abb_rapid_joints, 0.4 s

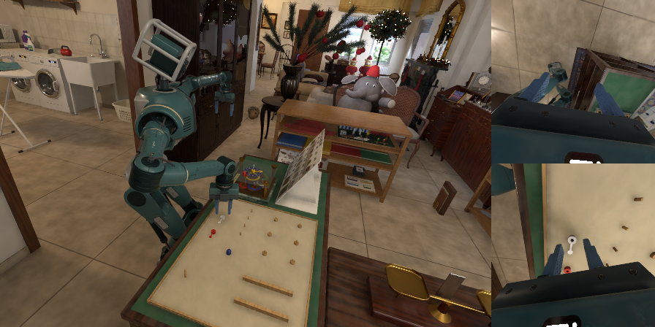R joints 66 87 -84 131 -103 77 -44, 307 -346 51, 1 0 -100, 100 -1 1, 38. L joints 142 88 -119 128 -74 107 110, 299 360 240, 0 0 -100, 92 -38 0, 86. Torso joints 365. Base. Camera 281 -1164 714, 10 88 -47, 99 -7 9
T_ROB_R: MoveAbsJ [66.4,87.1,-84.0,130.5,-103.0,77.2,-44.5], vmax, fine, tool0;
T_ROB_R: g_MoveTo 38.1;
T_ROB_L: MoveAbsJ [142.1,88.2,-119.1,128.3,-73.9,106.8,109.8], vmax, fine, tool0;
T_ROB_L: g_MoveTo 86.0;
Set_torso [365.3];
Set_base [0.0,0.0,0.0];

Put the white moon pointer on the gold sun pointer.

T_ROB_R: MoveAbsJ [64.3,86.1,-85.3,129.9,-105.6,74.9,-44.0], vmax, fine, tool0;
